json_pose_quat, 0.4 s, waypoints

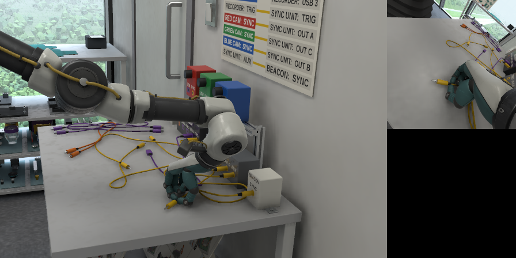R 411 -481 -5, -15 3 -99, 13 99 1, 0, tips 18 34 105, 19 53 107, 6 43 74, -10 40 66, -21 39 59. Base. Camera -299 -1112 494, 73 61 -31, 65 -76 3
{"arm": {"position": [0.411, -0.481, -0.005], "rotation": [0.077, -0.066, -0.995, -0.009], "gripper": 0.000, "thumb": [0.018, 0.034, 0.105], "index": [0.019, 0.053, 0.107], "middle": [0.006, 0.043, 0.074], "ring": [-0.010, 0.040, 0.066], "little": [-0.021, 0.039, 0.059]}, "base": [0.000, 0.000, 0.000]}

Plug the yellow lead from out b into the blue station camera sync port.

{"arm": {"position": [0.409, -0.482, -0.009], "rotation": [0.079, -0.067, -0.995, -0.008], "thumb": [0.018, 0.042, 0.103], "index": [0.020, 0.046, 0.104], "middle": [0.006, 0.043, 0.071], "ring": [-0.010, 0.040, 0.063], "little": [-0.021, 0.039, 0.057]}}
